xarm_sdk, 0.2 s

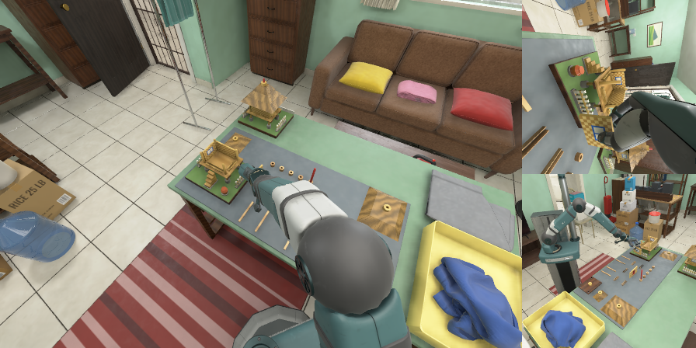R 107 693 148, 47 42 -78, -61 79 6, 1, tips 15 38 124, 21 54 125, 3 54 125. Base. Head 72 54. Camera -12 242 800, 17 55 -82, 95 -32 -1
arm.set_servo_cartesian([107.3, 693.4, 148.4, 175.6, 39.0, -145.2])
arm.set_gripper_position(10)
arm.move_thumb(15.1, 37.8, 124.1)
arm.move_index(20.9, 53.7, 125.1)
arm.move_middle(3.4, 54.2, 125.2)
base.move(0.0, 0.0, 0.0)
head.move(71.5, 54.4)

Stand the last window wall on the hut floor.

arm.set_servo_cartesian([102.0, 700.7, 154.1, 175.7, 38.9, -144.6])
arm.set_gripper_position(0)
arm.move_thumb(15.7, 50.0, 120.1)
arm.move_index(19.9, 44.3, 121.6)
arm.move_middle(3.7, 50.2, 123.3)
